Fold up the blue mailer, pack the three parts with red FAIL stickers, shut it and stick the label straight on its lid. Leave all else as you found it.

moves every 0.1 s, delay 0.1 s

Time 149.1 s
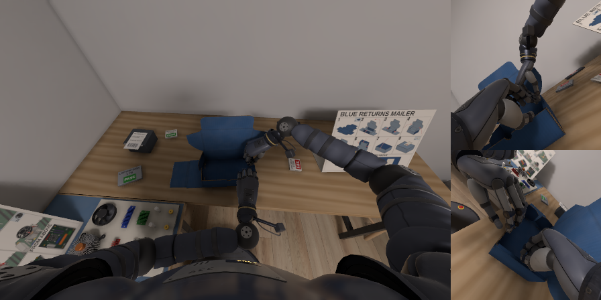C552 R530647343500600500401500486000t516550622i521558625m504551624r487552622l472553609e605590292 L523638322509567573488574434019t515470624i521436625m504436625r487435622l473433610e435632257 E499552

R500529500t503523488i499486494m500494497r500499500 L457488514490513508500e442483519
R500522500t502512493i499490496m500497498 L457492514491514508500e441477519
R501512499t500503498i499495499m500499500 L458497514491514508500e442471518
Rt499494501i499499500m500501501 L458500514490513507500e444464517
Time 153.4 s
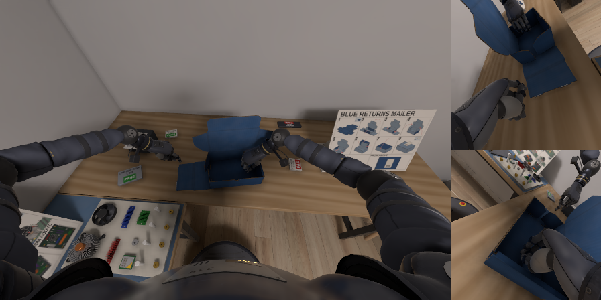C552 R530659343500600500401500486000t515547622i521558625m504552625r487551622l472553609e602595291 L432653351492600497405492469000t530417590i523391622m505471601r491471600l481467595e379567285 E499552

Lt500500499i501486493m500503492r501507489l504505493
Lt502500497i501487493m500501494r500504491l506501495
R500497500t499499501 L501500499i501490494m500500495r500502493l504501495
R498486500t499494502i500502501m500504501r500505500l500504501 L507500495500499500500t499500499i501492494m500500495r500501494l504500496
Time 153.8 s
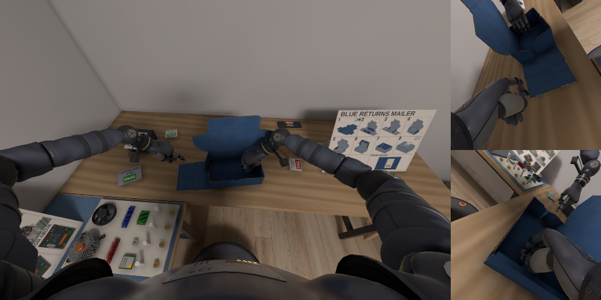C552 R530658343500600500401500486000t515547622i521558625m504552625r487551622l472553609e603594291 L432653350492600497405492469000t532416588i525374614m505474592r492477589l482472588e379567285 E499552

R497472500t498484502i500507500m500512501r500511500l499509501 L513501491500497500500i501494495m500499495r500500494l504500496
R498464500t498478501i500510500m500511500r500514500l500516500 L516501489500496500500i501494495m500499495r500500495l504500495
R501462500t499483500i500509500m500513500r501510499 L516501488500496500500m500499495r499499495
R508468501500499500500t500490500r500510500l501509499e510483502 L517501488500496500500i501494495m500499495r499499495l503500495
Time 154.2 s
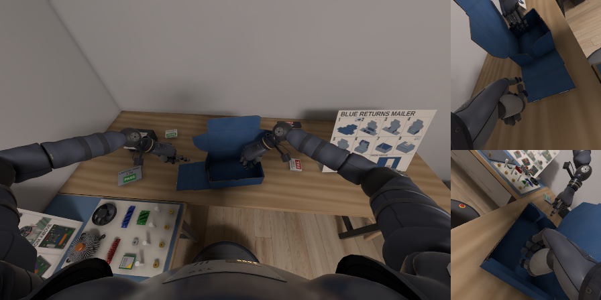C552 R529647343500600500401500486019t513530624i521565625m504562625r487562622l472565610e605590292 L437654347492600497407491465000t530416588i525370610m505473586r493477583l482472584e378566285 E499552

R515475502500497500500t501496500r500506500l501505500 L516501489500496500500i501494495m500499495r499499495l503500495
R522487503500495500500 L510500494i500494495m500498496r500499495l503500495
R524498503499494500500t501500500l500501500 Li500495495m500498496r500498496l502500495
R518510503499495500500 Li500495495m500498496r500498496l502500495
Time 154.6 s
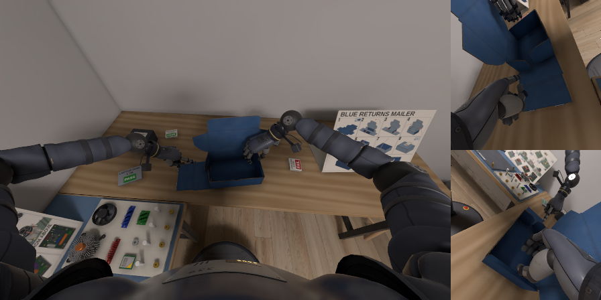C552 R536638344500600500402500480030t514524624i521569626m504569625r487570622l473572610e609585291 L442654343492600496408491461000t530416588i526363605m505471580r492476576l482473579e378566285 E499552

R509519501 Li501495494m500498495r499498496l502500495
R503525500 Li501496495m500498496r499498496l502500495
R501527500 Li501495494m500498496r499498496l502499495
R500528500 L500500499m500497496r499497496l502499496
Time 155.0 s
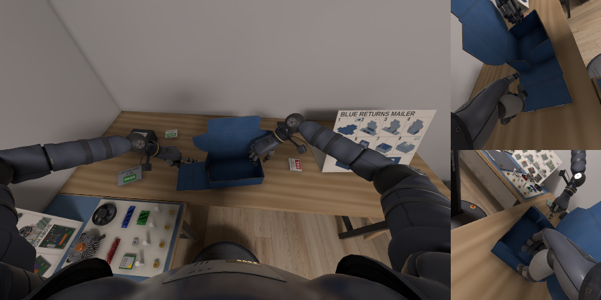C552 R540647344500600500403500477030t514524624i521569626m504569625r487570622l472572609e608589290 L442654343492600496408491461000t530416588i527359601m505469574r492473570l482473573e378566285 E499552

R500527500 Lm500497496r499497497l501499496
R500517500 Li500499498m500497496r499497497l501499496
Lm500497496r499497497l501499496
L500500500i500501502m500497497r499497497l501498496
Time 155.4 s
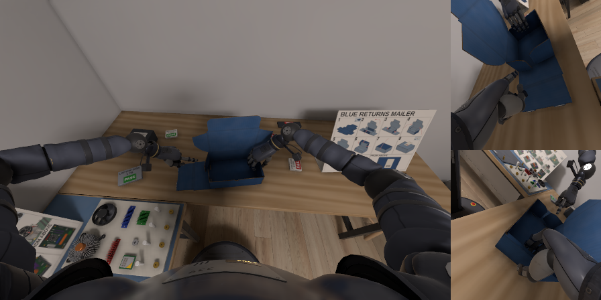C552 R540656344500600499403500477030t514524624i521569626m504569625r487570622l472572609e606592290 L442654343492600496408491461000t530416588i527355595m505465569r491470565l482471568e378566285 E499552

Li500502502m500497497r499497497l501498496
Lm500497497r499497497l501498496
Li500501501m500497498r500497497l501498496
R500500500t501504501i500494500m500495500r500495500l500495500 Lr500496497l500498496
R500501499 Ll500498496
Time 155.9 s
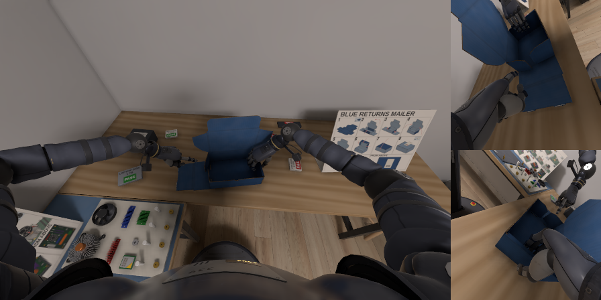C552 R540655345500600500403500477030t514524624i521569626m504569625r487570622l472572609e606592290 L442654343492600496408491461000t530416588i527357597m505460564r491465560l481469562e378566285 E499552

R500502499t501504500i500494500m500495500r500495500l500495500 Ll500498497
Rt500506500i500494500m500495500r500495500l500495500 Ll500498497
Ri500494500m500495500r500495500l500495500 Ll500498497
Rt500504500i500494500m500495500r500495500l500495500 Ll500498497
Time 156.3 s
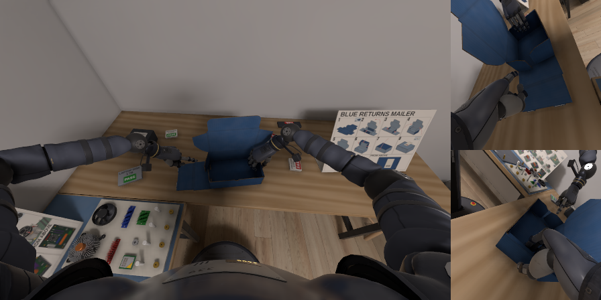C552 R540656344500600500403500477016t515530625i521561626m504562626r487563622l472565609e606592290 L442654343492600496408491461000t530416588i527357597m505460564r491462558l480466558e378566285 E499552

Rt500505500i500494500m500494500r500495500l500495500 Ll499497497
Rt500505500i500494500m500495500r500495500l500495500
Rt500501500i500499500m500494500r500495500l500495500
Ri499499499m500494500r500495500l501494500 Ll500499499
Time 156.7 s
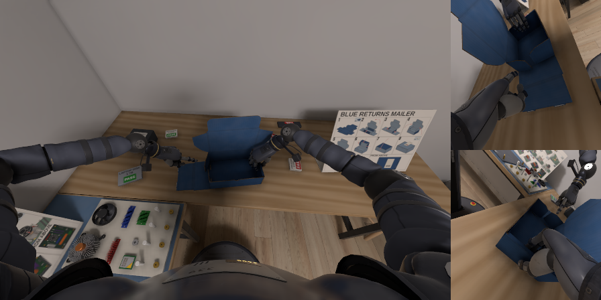C552 R540656344500600500403500477008t515533625i522556627m504556626r487557622l472558609e606592290 L442654343492600496408491461000t530416588i527357597m505460564r491462558l479463555e378566285 E499552

Rt501517494i499489496m500497498r500492500l501493500
Rt503532487i498481493m501494496r500494500
R500502500t505542478i498476489m501491494
R500504500r501493497
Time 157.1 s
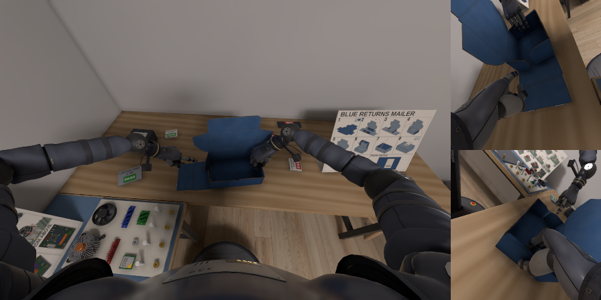C552 R540656344500600500403500477004t515536625i519555626m504553625r487551623l473551609e606592290 L442654343492600496408491461000t530416588i527357597m505460564r491462558l479462554e378566285 E499552

R500507500i500475488m500490494r502492496l500499500
R500510500
R500511500l500499500
Rm501491495r501494497
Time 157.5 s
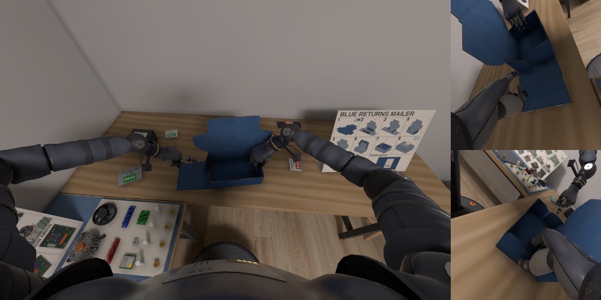C552 R540656345499600500403500477003t515536624i520554626m503553624r487550622l473550609e605593291 L442654344492600497408491461000t530416588i527357597m505460564r491462558l479462554e379566286 E499552

hold
hold
L508504501
L517507499499499501500
L523506495497495504500e512493517
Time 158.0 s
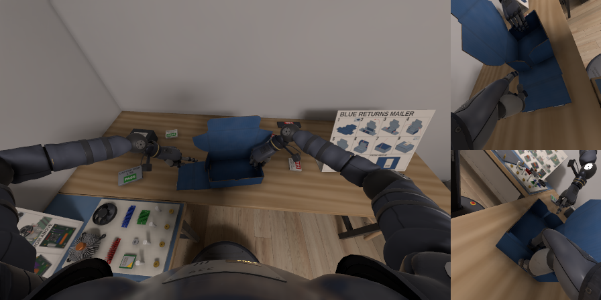C552 R540656345500600500403500477003t515536624i520554626m503553624r487550622l473550609e605593291 L444655343492600497408491461000t530416588i527357597m505460564r491462558l479462554e380567288 E499552

L525500491496492507500
L523494489495489509500
L521491488494487510500
L520490491493486510500
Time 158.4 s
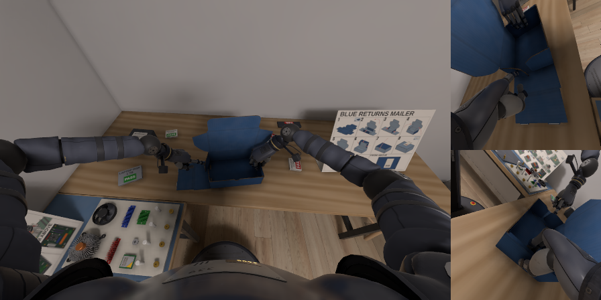C552 R540656345500600500403500477003t515536624i520554626m503553624r487550622l473550609e605593291 L453654338482598489416479450000t530416588i527357597m505460564r491462558l479462554e386561295 E499552

L521489493492487510500
L522489496492487510500i500499499
L523489497492486509500
L522491499492485508500i500499498
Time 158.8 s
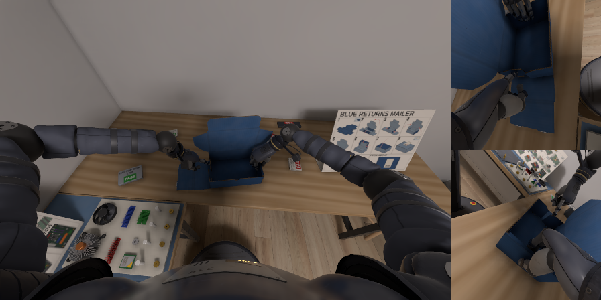C552 R540656345500600500403500477003t515536624i520554626m503553624r487550622l473550609e605593291 L462649334472592474431462438000t530416588i527357597m505460564r491462558l479462554e395559304 E499552

L522493500492485507500e528495519
L522495501493484505500e527495517
L522497502495484504500
L523501504498483501500
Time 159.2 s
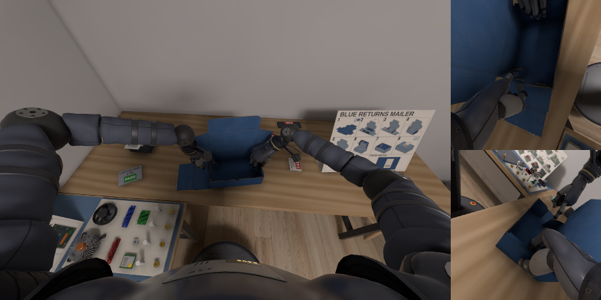C552 R540656345500600500403500477003t515536624i520554626m503553624r487550622l473550609e605593291 L472645333472586457453449428000t530416588i527357596m505460564r491462558l479462554e406557311 E499552

L523505508502483499500i500501503
L520510512506485497500i500504505
L517513514508487496500i500504506
L510509511506492497500i501501502
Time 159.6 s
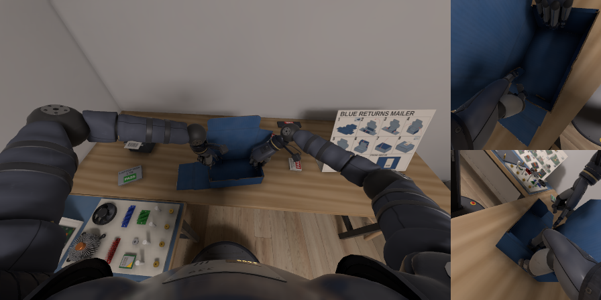C552 R540656345500600500403500477003t515536624i520554626m503553624r487550622l473550609e605593291 L481648336483589457468454417000t530416588i526360600m505460564r491462558l479462554e412561313 E499552

L502503505i501496496
L495497497500504500500i501494493
L489492492499509500500i500495494
L483487491500512500500i499495494
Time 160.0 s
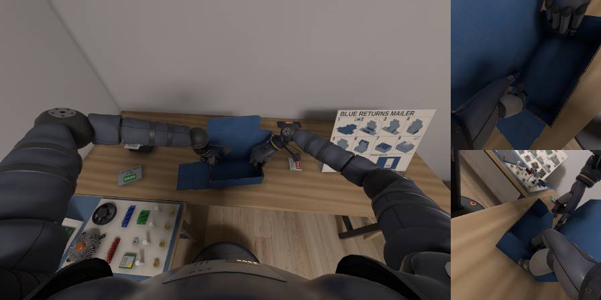C552 R540656345500600500403500477003t515536624i520554626m503553624r487550622l473550609e605593291 L481648336485590460468457416000t530416588i528357598m505460564r491462558l479462554e409560312 E499552

L479485491500515500500i498495494
L477486494501516499500i498496494e477484488
L476488498502516498500i499496494e476486486
L476490501504516497500i501497495
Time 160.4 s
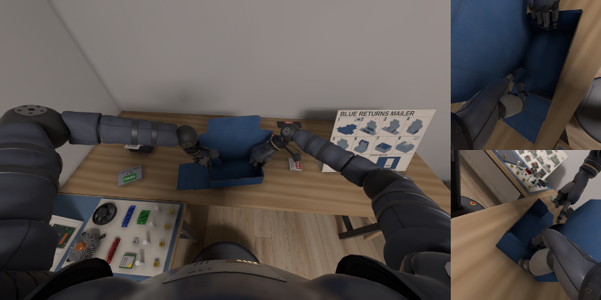C552 R540656345500600500403500477003t515536624i520554626m503553624r487550622l473550609e605593291 L470641333477592467447460425000t530416588i525353593m505460564r491462558l479462554e399554307 E499552

L477493502505515496500i501499499
L480494503505512496500i501501502
L484496504504509496500
L492499503502505498500i501502502
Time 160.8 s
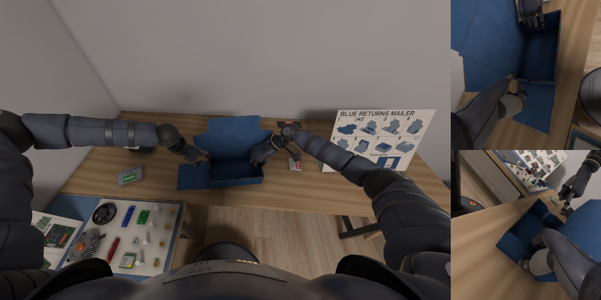C552 R540656345500600500403500477003t515536624i520554626m503553624r487550622l473550609e605593291 L462638334478595478432469434000t530416588i526354594m505460564r491462558l479462554e389552299 E499552

hold
L501501502
Li500497497
hold
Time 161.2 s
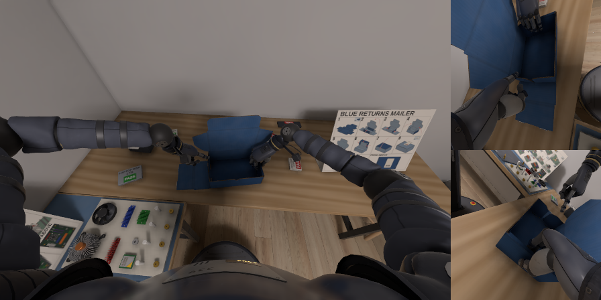C552 R540656345500600500403500477003t515536624i520554626m503553624r487550622l473550609e605593291 L461638334477595479431469434000t530416588i527357598m505460564r491462558l479462554e388552298 E499552

Li500498497
L500502503i500502502
hold
L500502503
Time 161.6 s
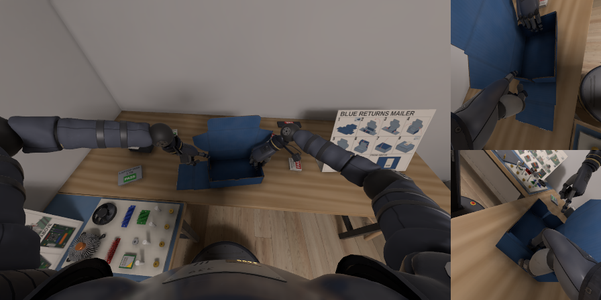C552 R540656345500600500403500477003t515536624i520554626m503553624r487550622l473550609e605593291 L461638334477595479431469434000t530416588i527356596m505460564r491462558l479462554e389552298 E499552

hold
hold
hold
L488503499500503499500
